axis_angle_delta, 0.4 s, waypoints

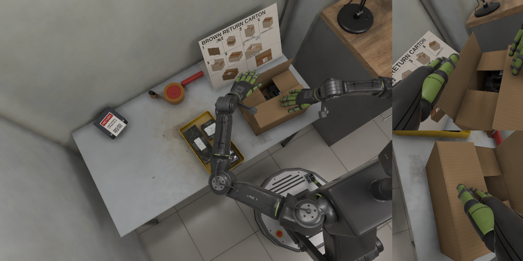R 422 -94 163, -19 -20 -96, 68 68 -28, 31, tips 56 104 74, 27 144 97, 3 156 99, -17 143 100, -40 123 85. L 574 123 234, -4 -28 -96, -63 75 -19, 30, tips 57 -103 74, 27 -143 97, 4 -153 102, -18 -145 98, -40 -123 85. Base. Camera 172 496 1482, 28 -7 -96, -45 -89 -6

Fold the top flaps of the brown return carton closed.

right position: -0.1 -0.2 -0.3; rotation: -0.46 0.88 0.13 1.2; gripper: 2.9; thumb: 0.0 0.0 0.0; index: 0.0 0.0 0.0; middle: 0.3 -0.4 0.5; ring: 0.0 0.1 -0.3; little: 0.0 0.1 -0.1
left position: 2.1 -5.1 1.4; rotation: 0.15 0.82 0.55 30.3; gripper: 3.0; thumb: 0.0 0.0 0.0; index: 0.0 0.1 0.0; middle: 0.0 0.0 0.0; ring: 0.0 0.0 0.0; little: 0.0 0.0 0.0
base: 0.0 0.0 0.0
